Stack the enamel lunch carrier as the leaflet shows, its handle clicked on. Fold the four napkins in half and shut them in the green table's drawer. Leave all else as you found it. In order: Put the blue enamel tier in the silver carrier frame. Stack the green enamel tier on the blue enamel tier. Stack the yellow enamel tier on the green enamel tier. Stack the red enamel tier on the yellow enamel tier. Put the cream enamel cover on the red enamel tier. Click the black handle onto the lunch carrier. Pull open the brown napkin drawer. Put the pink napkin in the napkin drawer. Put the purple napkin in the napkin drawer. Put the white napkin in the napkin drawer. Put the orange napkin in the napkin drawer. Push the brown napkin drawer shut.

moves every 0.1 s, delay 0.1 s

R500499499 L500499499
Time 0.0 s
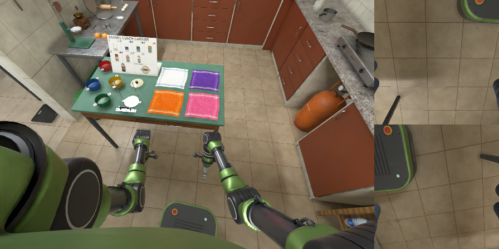C557 R527738327500600500521500598126t500425646i512574647m488574647e548653265 L435744334500600500479500402126t500575645i512426647m488426647e445657271

R501499499
hold
R504500499500498500500 L500499499500498500500
R506500498500497500500 L499499499500496500500
R512501497500494500500 L498499499500493500500
R519501496500491500500 L496499499500489500500
R526502495500487500500 L494499499500485500500
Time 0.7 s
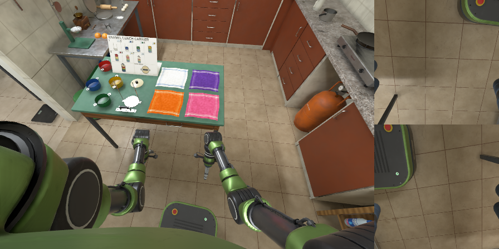C557 R530738326500600500516500599126t500425646i512574647m488574647e549653264 L435744334500600500485500401126t500575645i512426647m488426647e445657272

R531504494500484500500 L492499499500481500500
R534505494501482500500 L492499499500479500500
R536505494501481500500 L492499499500478500500
R537504494501481500500 L492499499500478500500
R538502493500481499500 L491499499500478500500
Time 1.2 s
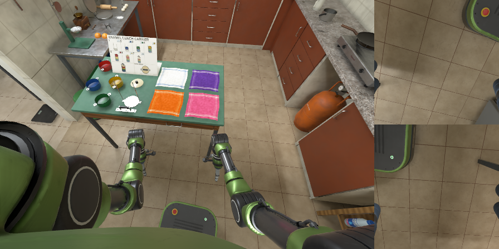C557 R544740324499600501491499600126t500425646i512574647m488574647e551654261 L431744334500600500515500401126t500575645i512426647m488426647e444656273

R538502493500481499500 L491499499500478500500
R537502493500481499500 L491498499500478501500
R537502493500481499500 L491498499500478501500
R536502493499481500500 L491498500500478500500
R534500493500480500500 L491499499501478500500
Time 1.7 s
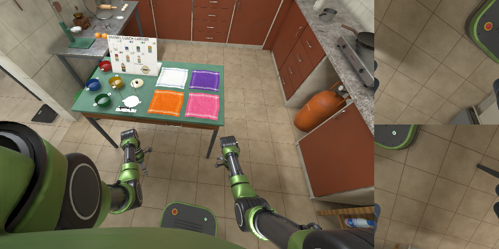C557 R559741322499600500464500593126t500425646i512574647m488574647e554655257 L428744334500600499545500411126t500575645i512426647m488426647e442656273

R532497493500480499500 L491499499501478500500
R528493492500481499500 L492499499500478500500
R525488492500481499500 L491499499500478500500
R522485492500481500500 L491498499500478500500
R521483492500481500500 L491498499500478500500
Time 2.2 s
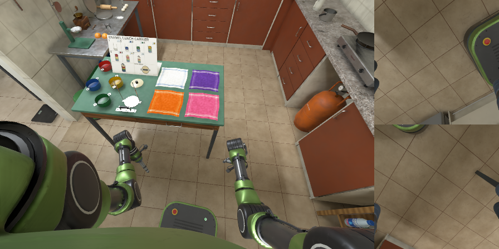C557 R571738319499600500439500579126t500425646i512574647m488574647e555656251 L424744334500600500571500429126t500575645i512426647m488426647e441656272

R520481491500481499500 L491496499500478500500
R520481491500481499500 L491493499500478500500
R519481491500481499500 L491488498500478500500
R519481492501481500500 L491484497500478501500
R519481491500481500500 L492480497501478501500
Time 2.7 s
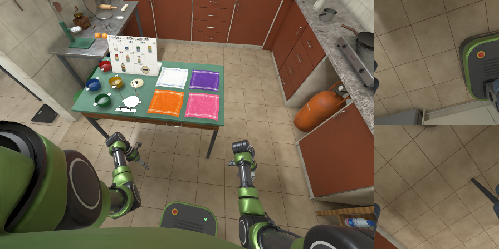C557 R579731316500600500420500560126t500425646i512574647m488574647e555657242 L420740334500600499589500455126t500575645i512426647m488426647e441657269

R518480491500481500500 L492477497501478500500
R517479491500481500500 L492475497501478500500
R515478492500481499500 L491475496500478500500
R512477494501480500500 L491474496500478500500
R510475495500480499500 L491474496500477500500
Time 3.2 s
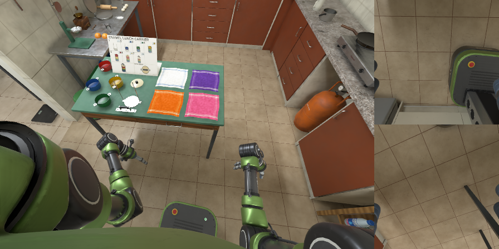C557 R586722313500600500406500535126t500425646i512574647m488574647e554658235 L416731333500600500599500486126t500575645i512426647m488426647e443657264

R507474495500481500500 L492474496500477500500
R506473495500481500500 L491474497500478500500
R505473495500481500500 L492475496500478500500
R505473495501481500500 L491474496500478500500
R505473495500481500500 L492475496500478500500
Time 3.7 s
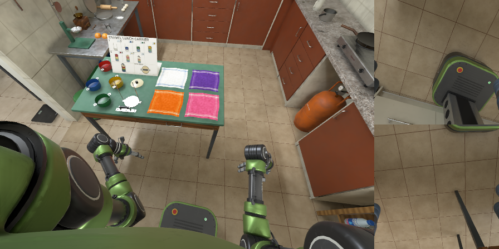C557 R588711311500600500400500508126t500425646i512574647m488574647e553657228 L413720332500600500598500518126t500575645i512426647m488426647e446658259

R505473495500481500500 L491475496500478500500
R505474496500482500500 L492476497500480500500
R504477496500484500500 L492478497500481500500
R503481497501487500500 L494483497500485500500
R502486497500491500500 L496487497500489500500
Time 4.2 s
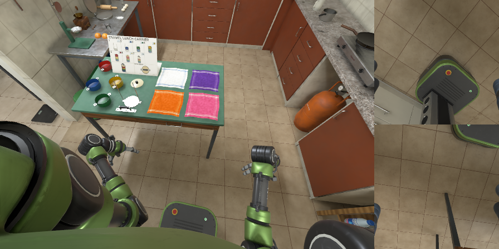C557 R590701310500600500401500483126t500425646i512574647m488574647e551657225 L409711331500600500589500545126t500575645i512426647m488426647e448658257

R501491497500494500500 L497492498500493500500
R501495498 L498495499
hold
hold
L500499499
hold
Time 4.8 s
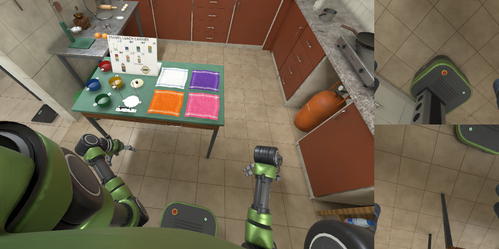C557 R590699310500600499402500478126t500425646i512574647m488574647e551657224 L408709331500600500586500551126t500575645i512426647m488426647e448657256

hold
hold
hold
R500499498 L501499498
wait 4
B501501500
B502505499
B504510498
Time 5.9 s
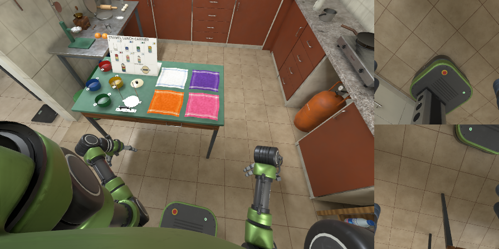C557 R590699310500600500402500478126t500425646i512574647m488574647e550657224 L409708331500600500586500551126t500575645i512426647m488426647e448657257

B507516497
R498499500 B510522497
B512527496
B514532495
B517537495
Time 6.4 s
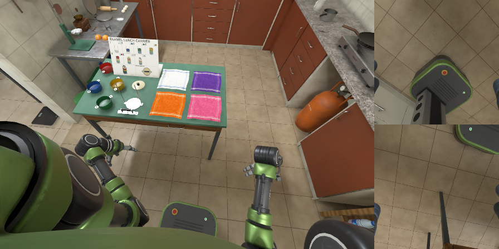C557 R591694308500600500402500478126t500425646i512574647m488574647e549652224 L409704331500600500586500551126t500575645i512426647m488426647e447653257

L499500499 B519541494
B520545493
B522549492
B524554492
B526557491
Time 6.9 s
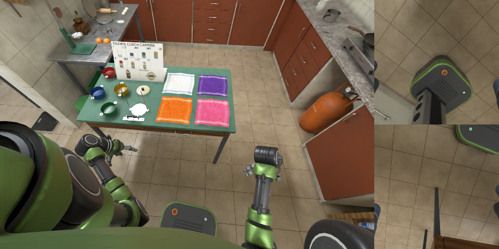C558 R590697311500600500402500479126t500425646i512574647m488574647e546655227 L408706334500600500586500550126t500575645i512426647m488426647e444656261

B527560491
B529563491
B530566490
B531568489
B531569489
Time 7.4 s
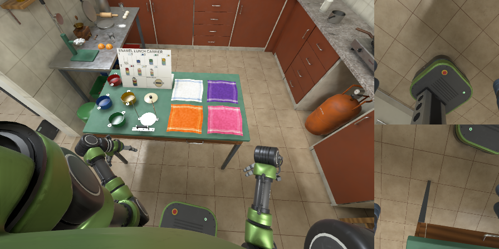C558 R587697312500600500402500478126t500425646i512574647m488574647e544655228 L405707333500600500586500551126t500575645i512426647m488426647e442656261

B532570489
B532572489
B532572489
B532572489
B533571489
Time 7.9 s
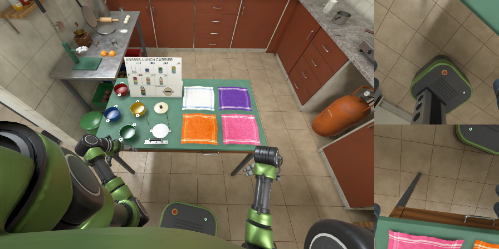C558 R588698312500600499402500478126t500425646i512574647m488574647e545656229 L406708334500600500586500551126t500575645i512426647m488426647e443657262

B533571489
B532570490
B531569490
B530567490
B529564490
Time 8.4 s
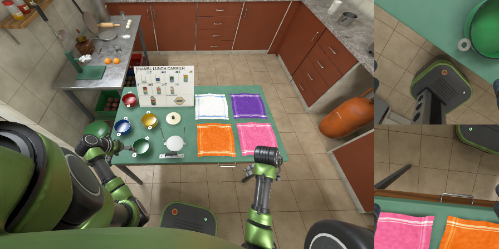C558 R589697312500600499402500478126t500425646i512574647m488574647e546655228 L407707333500600500586500551126t500575645i512426647m488426647e444656261

B527561490
B526558491
B525555492
B523551492
B521547493
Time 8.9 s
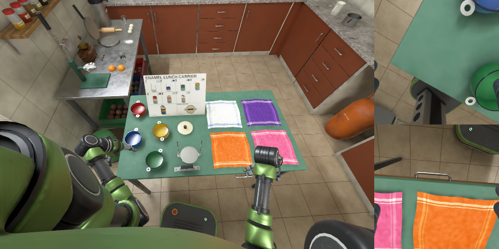C558 R594697312500600499403500477126t500425646i512574647m488574647e553656227 L412708332501600500586500552126t500575645i512426647m488426647e451657259

B519542493
B517538494
B515533495
B513528496
B511523497
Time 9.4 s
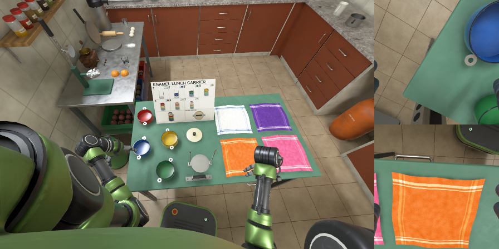C558 R592700311500600499402500478126t500425646i512574647m488574647e551658226 L410710332501600500586500551126t500575645i512426647m488426647e449659258

B508518497
B505513498
B503507499
hold
hold
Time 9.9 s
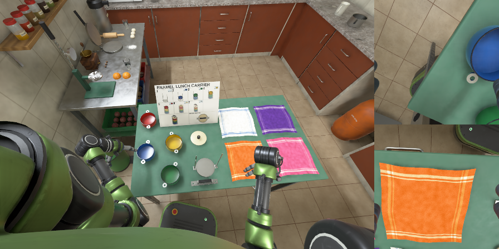C558 R590695308500600499403500477126t500425646i512574647m488574647e552653222 L408705328501600500586500551126t500575645i512426647m488426647e449654254

hold
hold
hold
hold
hold
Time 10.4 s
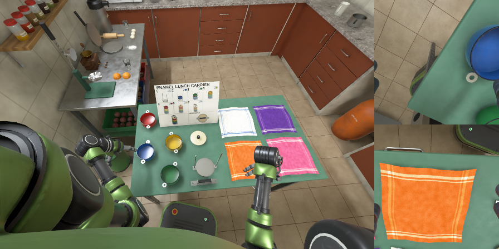C558 R594696305500600499402500478126t500425646i512574647m488574647e554654219 L412706326500600500586500551126t500575645i512426647m488426647e452655251

hold
hold
L501499499
L502500500
L504501502
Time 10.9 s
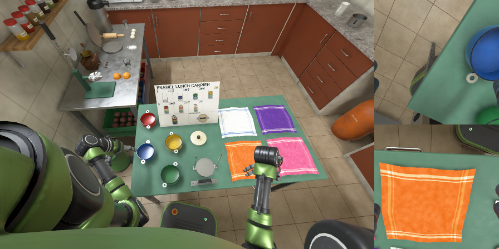C558 R594696304500600499402500478126t500425646i512574647m488574647e555654219 L412706326500600500586500551126t500575645i512426647m488426647e452655251

L507503504
L512505508
L518508512
L524510516
L528512519501499500500
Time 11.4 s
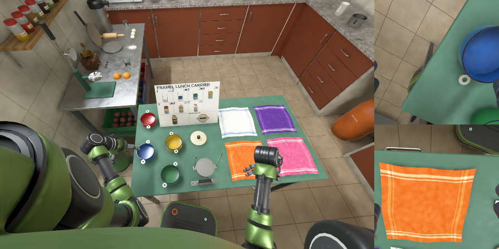C558 R593699308500600499403500477126t500425646i512574647m488574647e554657222 L417712332500600499586500551126t500575645i512426647m488426647e452658253

L530514521
L530516521
L529517521
L527519519
L524519516
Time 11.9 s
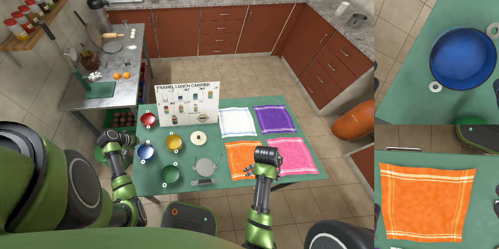C558 R594696304500600499402500478126t500425646i512574647m488574647e555654219 L430715339500600500586500552126t500575645i512426647m488426647e451655252

L521519513
L515516509
L511512506
L506507503
L503503502
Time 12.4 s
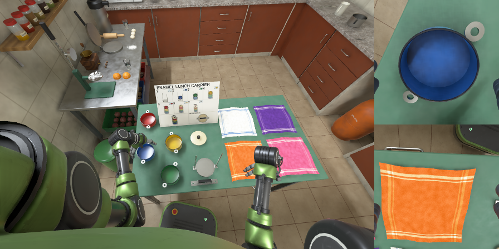C558 R594696304500600499402500478126t500425646i512574647m488574647e555654218 L436722343500600500586500552126t500575645i512426647m488426647e450655253

hold
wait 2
L500501499
L500504499t500499500i500501500m500501500
L500511499t500494502i500505502m500505502
L500517499t500497500i500503500m500503500
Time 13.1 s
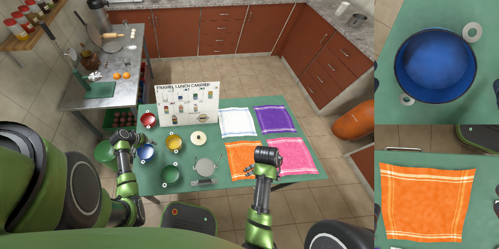C558 R594696304500600499402500478126t500425646i512574647m488574647e555654218 L437723343500600500586500552126t500574646i512427647m488427647e450655254

L500521499t500490503i500508502m500508502
L500522499t500501499i500500499m500500499
L500517499
L500512499
hold
